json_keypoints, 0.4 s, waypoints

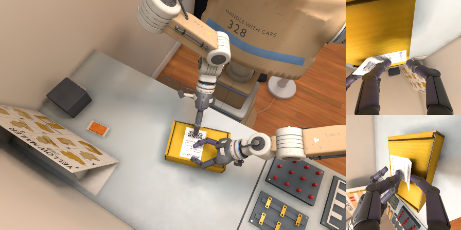R 418 -27 113, 65 21 -73, -70 -19 -68, 21, tips 0 -15 146, 0 22 149. L 495 10 98, 31 -67 -67, 95 25 19, 34, tips 0 15 146, 0 -36 150. Base. Camera 704 33 873, -36 -20 -91, -50 87 1
{"right": {"points": [339.6, -53.0, 200.2, 431.9, -23.4, 126.6, 403.2, -31.1, 98.8], "thumb": [0.0, -15.3, 145.6], "index": [0.0, 21.9, 149.2]}, "left": {"points": [457.0, 90.8, 178.7, 520.3, 17.1, 103.3, 468.8, 3.4, 93.0], "thumb": [0.0, 14.6, 145.8], "index": [0.0, -36.3, 150.1]}, "base": [0.0, 0.0, 0.000]}

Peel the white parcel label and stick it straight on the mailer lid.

{"right": {"points": [361.3, -122.5, 238.9, 452.7, -76.2, 163.7, 385.7, -95.1, 117.2], "thumb": [0.0, -36.3, 145.6], "index": [0.0, 44.3, 143.5]}, "left": {"points": [457.0, 91.6, 166.3, 514.8, 19.1, 87.4, 477.1, 9.1, 79.2], "thumb": [0.0, 14.7, 145.8], "index": [0.0, -19.9, 149.8]}, "base": [0.0, 0.1, 0.000]}
